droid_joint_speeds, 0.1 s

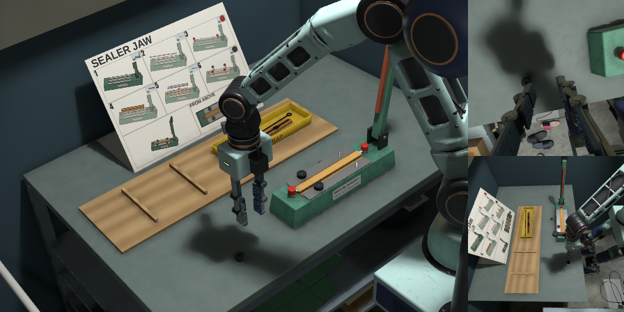R joints -27 21 0 114 -1 45 26, 413 200 108, 0 -1 -100, 5 -100 1, 36. Torso joints 373. Base. Camera -523 875 1151, 65 -45 -61, -61 -79 -8

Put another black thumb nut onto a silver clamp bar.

[-0.18, 0.39, 0.18, -0.09, -0.17, -0.25, -0.23, 0.74, 0.000, 0.000, 0.000, 0.00]
